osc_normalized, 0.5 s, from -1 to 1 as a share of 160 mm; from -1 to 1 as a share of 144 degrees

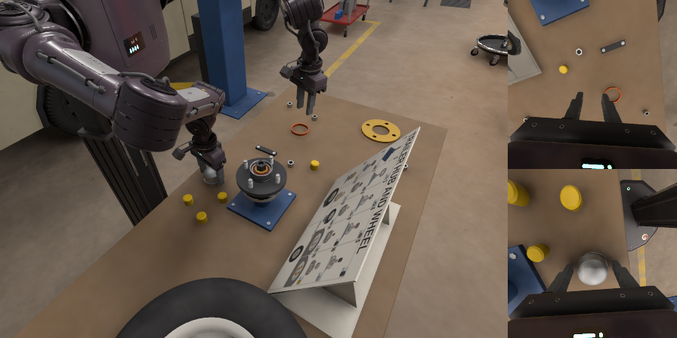R 285 -45 19, 0 1 -100, -91 41 0, 74. L 523 178 172, 0 0 -100, -77 63 0, 34. Base. Camera 634 -582 664, -25 66 -71, 95 32 -4

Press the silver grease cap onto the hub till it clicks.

[-0.002, 0.001, -0.003, -0.001, 0.000, -0.003, 0.31, 0.000, 0.000, 0.000, 0.000, 0.000, 0.000, 0.37, 0.000, 0.000, 0.000]
